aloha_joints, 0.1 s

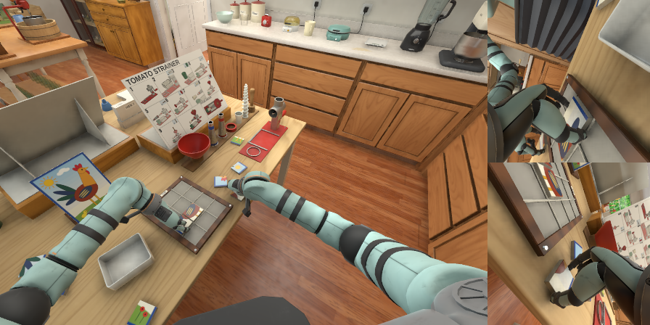R joints 32 23 -39 85 34 -63 14, 535 -111 14, 25 -25 -93, 72 70 0, 31, tips 13 8 104, 12 68 105, 5 36 57. L joints 37 28 -34 75 113 -99 -85, 447 106 26, 25 -27 -93, 72 69 -1, 31, tips 13 -10 105, 13 -69 106, 5 -38 53. Torso joints 314. Base. Camera 104 -19 645, 67 -17 -72, -23 -97 1
[0.642, 0.485, -0.600, 1.301, 1.977, -1.726, -1.489, 0.39, 0.013, -0.010, 0.105, 0.013, -0.069, 0.106, 0.005, -0.038, 0.053, 0.563, 0.402, -0.689, 1.476, 0.593, -1.108, 0.246, 0.39, 0.013, 0.008, 0.104, 0.012, 0.068, 0.105, 0.005, 0.036, 0.057, 0.314, 0.000, 0.000, 0.000]

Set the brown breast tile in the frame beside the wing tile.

[0.642, 0.484, -0.601, 1.300, 1.976, -1.725, -1.489, 0.38, 0.013, -0.009, 0.105, 0.013, -0.070, 0.106, 0.005, -0.038, 0.053, 0.566, 0.405, -0.684, 1.492, 0.604, -1.129, 0.252, 0.21, 0.013, 0.020, 0.103, 0.014, 0.056, 0.104, 0.005, 0.036, 0.055, 0.314, 0.000, 0.000, 0.000]
